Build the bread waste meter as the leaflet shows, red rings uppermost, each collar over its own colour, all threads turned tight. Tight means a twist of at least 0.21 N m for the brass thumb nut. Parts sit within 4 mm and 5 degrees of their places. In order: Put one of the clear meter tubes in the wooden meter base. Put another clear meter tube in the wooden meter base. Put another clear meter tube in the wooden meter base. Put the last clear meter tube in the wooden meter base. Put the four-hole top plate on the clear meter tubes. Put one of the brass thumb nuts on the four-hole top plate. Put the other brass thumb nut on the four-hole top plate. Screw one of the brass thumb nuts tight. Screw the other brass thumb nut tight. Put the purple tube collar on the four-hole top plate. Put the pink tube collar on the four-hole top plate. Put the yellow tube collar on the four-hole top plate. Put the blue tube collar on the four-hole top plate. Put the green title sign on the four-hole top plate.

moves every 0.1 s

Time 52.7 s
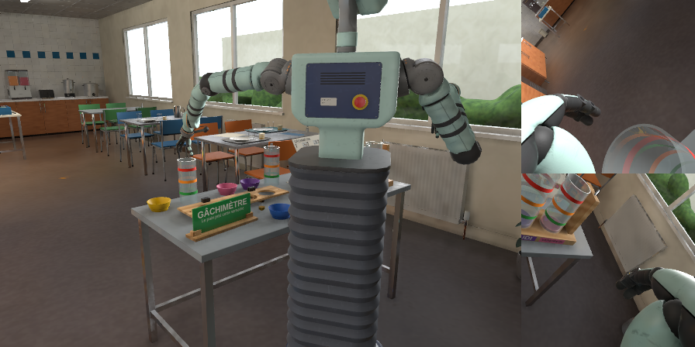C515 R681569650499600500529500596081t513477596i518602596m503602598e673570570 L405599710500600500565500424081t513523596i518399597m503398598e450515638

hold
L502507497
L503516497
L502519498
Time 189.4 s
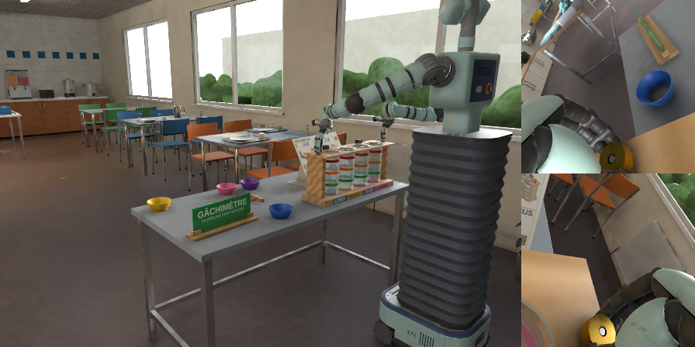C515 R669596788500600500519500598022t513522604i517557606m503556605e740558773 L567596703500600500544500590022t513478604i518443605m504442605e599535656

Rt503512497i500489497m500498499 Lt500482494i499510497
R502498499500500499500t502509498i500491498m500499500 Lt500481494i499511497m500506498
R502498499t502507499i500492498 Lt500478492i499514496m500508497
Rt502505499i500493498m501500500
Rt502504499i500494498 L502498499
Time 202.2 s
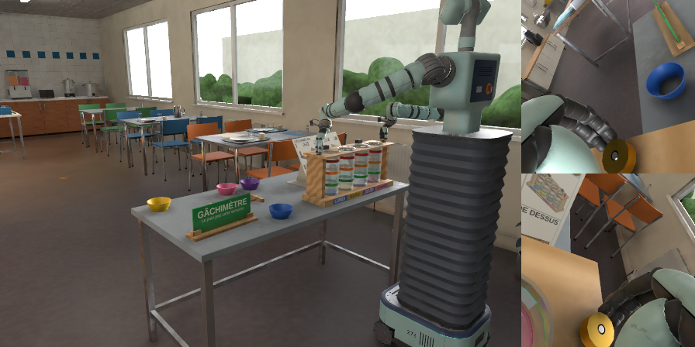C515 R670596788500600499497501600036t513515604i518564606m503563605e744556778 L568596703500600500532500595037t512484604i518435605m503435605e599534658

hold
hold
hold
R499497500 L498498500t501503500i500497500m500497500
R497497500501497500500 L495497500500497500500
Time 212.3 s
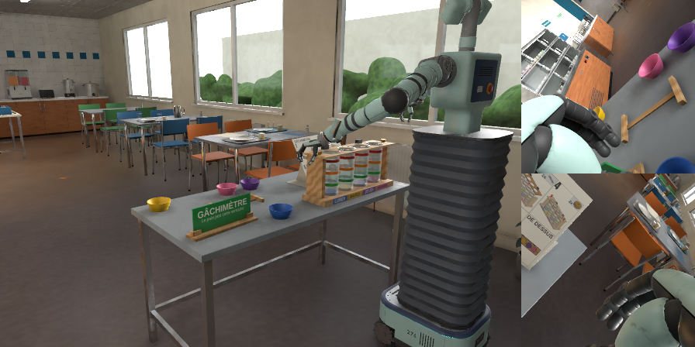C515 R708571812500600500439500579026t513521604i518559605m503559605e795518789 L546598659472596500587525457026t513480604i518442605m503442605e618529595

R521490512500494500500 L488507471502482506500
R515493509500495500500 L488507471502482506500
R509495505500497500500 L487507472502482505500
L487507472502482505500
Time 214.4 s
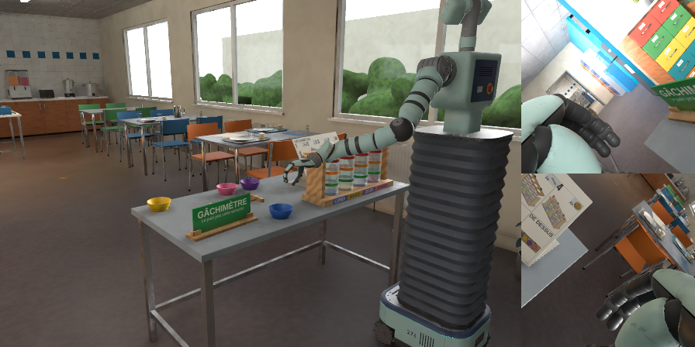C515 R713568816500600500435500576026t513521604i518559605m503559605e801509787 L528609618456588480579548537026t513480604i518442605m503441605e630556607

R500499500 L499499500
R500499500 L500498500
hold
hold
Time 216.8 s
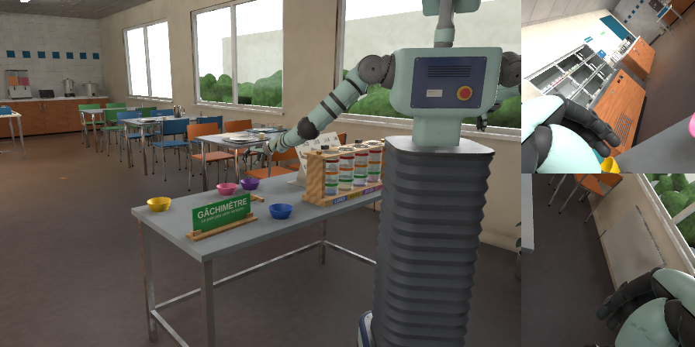C515 R754568695500600500514500599026t513521604i518559605m503559605e794509617 L483609704456588519580548465026t513480604i518442605m503441605e546556619

B468553425
B469550429
B470547432
B472544436
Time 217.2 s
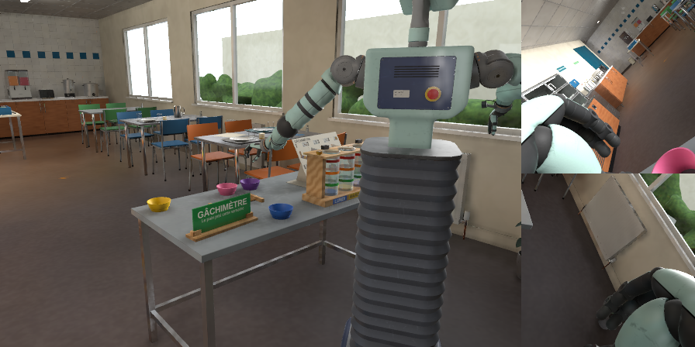C515 R747568662500600500535500594026t513521604i518559605m503559605e768509576 L485609730461588528571548448026t513480604i518442605m503441605e527556634

B475541442
B477537448
B479532454
B482527460
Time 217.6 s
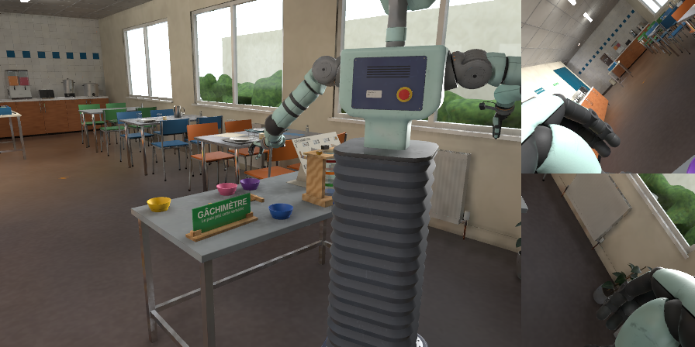C515 R738568642500600500548500588026t513521604i518559605m503559605e743509550 L488609746466588534563548439026t513480604i518442605m503441605e515556647

B486522468
B489517476
B492511483
B496506490
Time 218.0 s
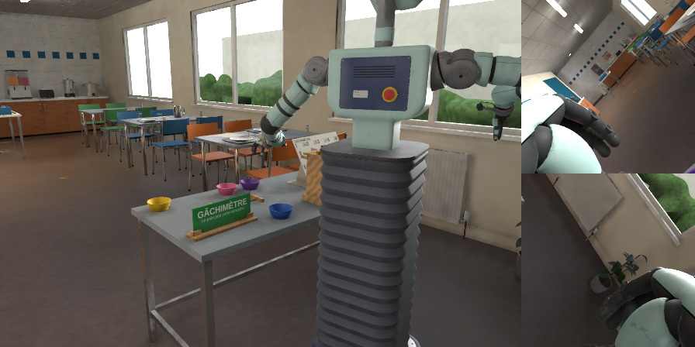C515 R733568632500600500555500584026t513521604i518559605m503559605e730509539 L492609755469588536558548434026t513480604i518442605m503441605e510556654

hold
hold
hold
hold
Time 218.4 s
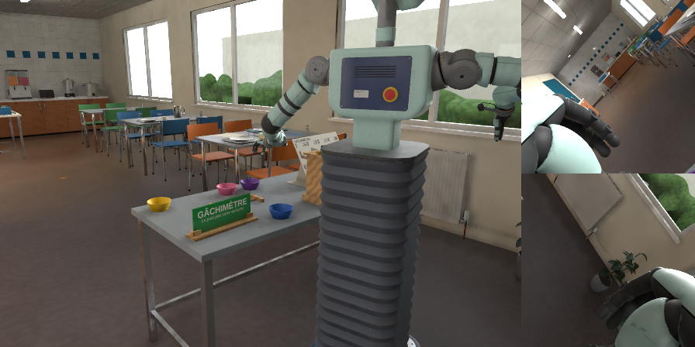C515 R733569631500600500555500583026t513521604i518559605m503559605e729509539 L493609756469588536557548433026t513480604i518442605m503441605e510556655

hold
hold
R499500499 L499500499e503504499
R500505499e500507500 L500505499e509516495
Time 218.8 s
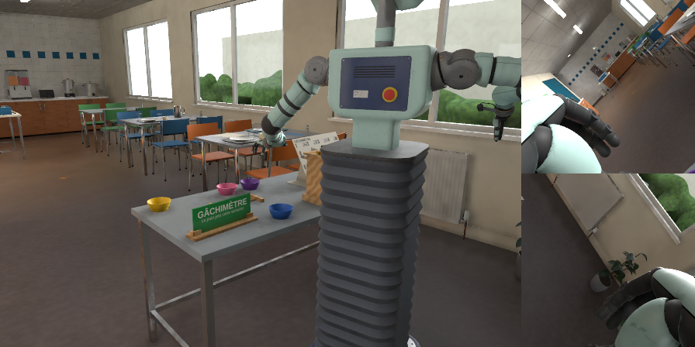C515 R733569631500600500555500583026t513521604i518559605m503559605e729509539 L492609756469588536557548434026t513480604i518442605m503441605e511557655

R501513499e500515500 L501512500e515529494
R501520499e500522500 L501519500e517536494
R500523500e500525500 L500523499e518537495
R500523500e500524501 L499524499e518534497
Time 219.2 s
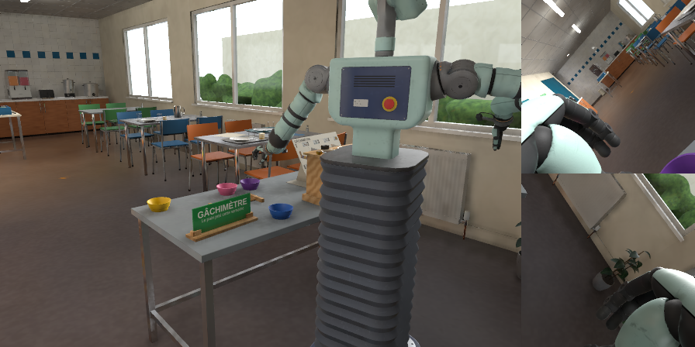C515 R733578631500600500555500583026t513521604i518559605m503559605e729519539 L493618756469588536557548433026t513480604i518442605m503441605e518571653

R500520499e501521500 L499521499e514529498
R499517499e501518500 L500518499e511526498
R499516499e501517501 L500516500e510526499
R500517499e501518501 L500516500e510527499
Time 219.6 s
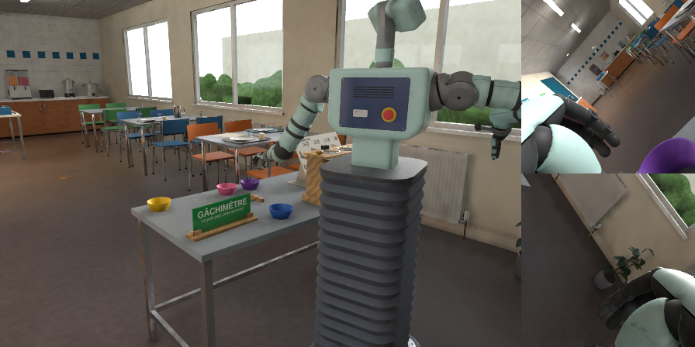C515 R733587631500600500555500583026t513521604i518559605m503559605e729527539 L493628756469588536557548433026t513480604i518442605m503441605e523583652

R500519499e501520501 L500518499e513529499
R500518500e501519501 L500518499e516529500
R500513500e501515500 L500514500e516527500
R499507499e501509500 L500507500e515523500
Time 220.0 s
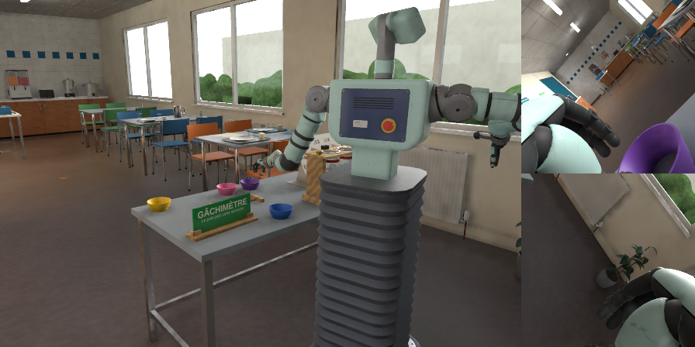C515 R733596631500600500555500583026t513521604i518559605m503559605e730536539 L493636756469588536557548433026t513480604i518442605m503441605e530596652

R499501499e501503500 Le512513500
L499498499
hold
hold
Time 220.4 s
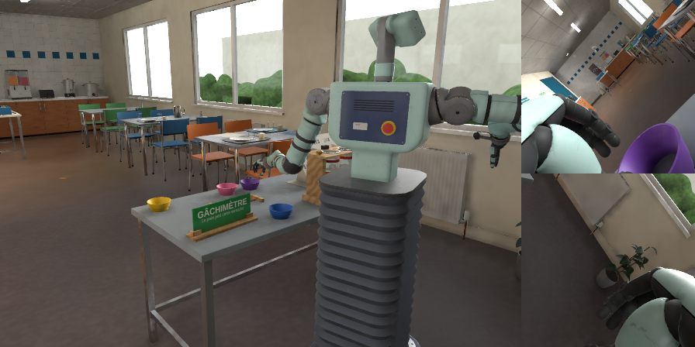C515 R733596631500600500555500583026t513521604i518559605m503559605e730536539 L493636756469588536557548434026t513480604i518442605m503441605e532599652

hold
R500482500 L498505501
R500463500 L497511502
R499454500 L497515502
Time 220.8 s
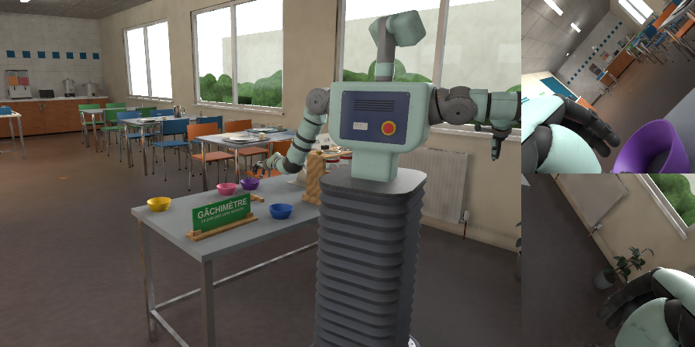C515 R733588631500600500555500583026t513521604i518559605m503559605e730531539 L492639757469588536557548434026t513480604i518442605m503441605e533599654

R499452501 L498516501
R499458500 L498514500
R499467500 L499510499
R500482500
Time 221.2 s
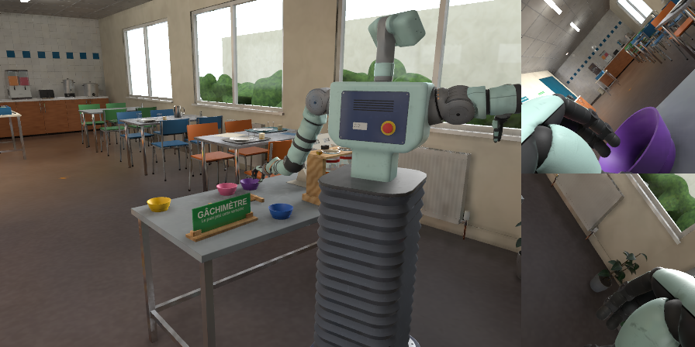C515 R733569632500600500555500583026t513521604i518559605m503559605e729520538 L491646757469588536557548434026t513480604i518442605m503441605e534598656

R501494499 L500500499
hold
hold
L497507502
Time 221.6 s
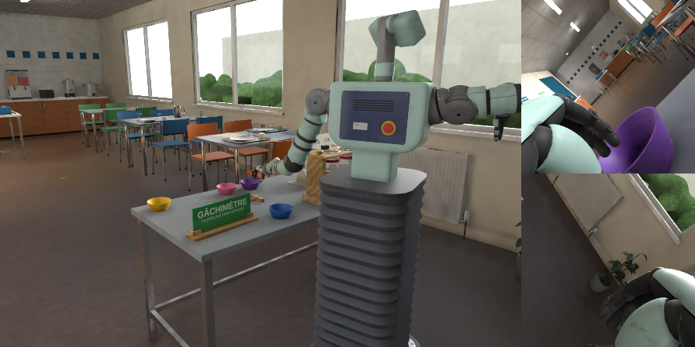C515 R733569632500600500555500583026t513521604i518559605m503559605e729519538 L491646757469588536557548434026t513480604i518442605m503441605e534598656

L495515505
L495517506500501500500
L496516505
R499499499 L498509502
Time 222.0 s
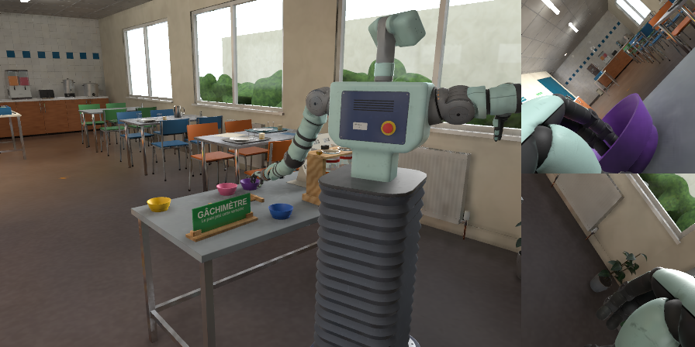C515 R733569632500600500555500583026t513521604i518559605m503559605e729519538 L490654760469588537557548433026t513480604i518442605m503441605e535595664

L499501500
hold
hold
hold
hold
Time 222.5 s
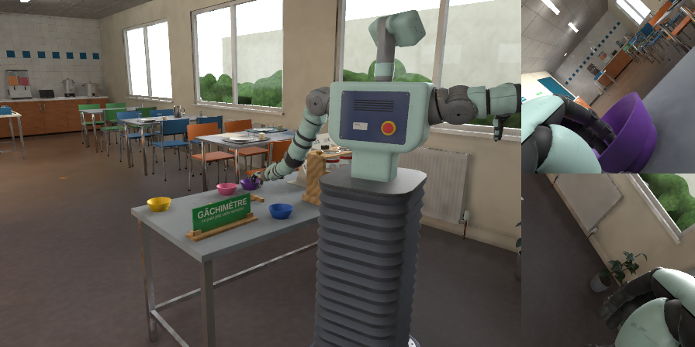C515 R733569632500600500555500583026t513521604i518559605m503559605e729519538 L489654760469588537557548433026t513480604i518442605m503441605e535595664

Lt500495500i500505500m500505500
hold
Li500505500m500506500
Lt500496500i500505500m500506500
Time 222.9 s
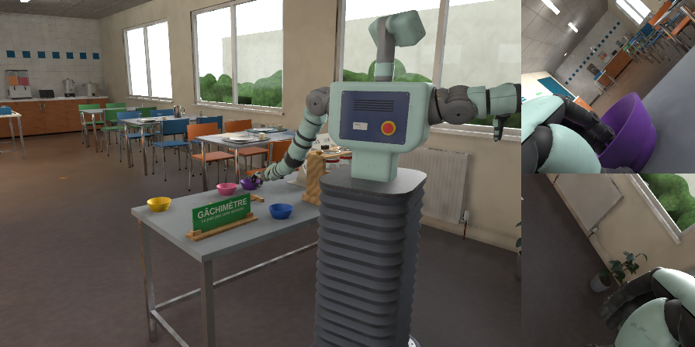C515 R733569632500600500555500583026t513521604i518559605m503559605e729519538 L489654760469588537557548433016t513476604i518447605m503447606e535595665

Li500505500m500506500
Lt500497500i500505500m500506500
Lt500496500i500505500m500506500
Li500505500m500501499
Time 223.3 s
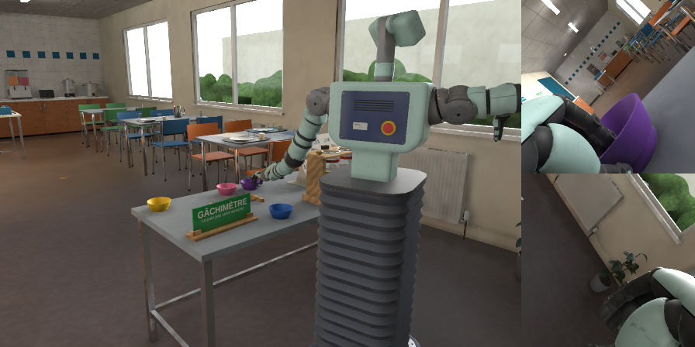C515 R733569632500600500555500583026t513521604i518559605m503559605e729519538 L489654760469588537557548433007t513472604i518453606m503454606e535595664

Lt500496500i500506500
Lt500495498i500504498m500504498
Lt501482493i499512494m501508497
Lt502476489i499516491m501510496
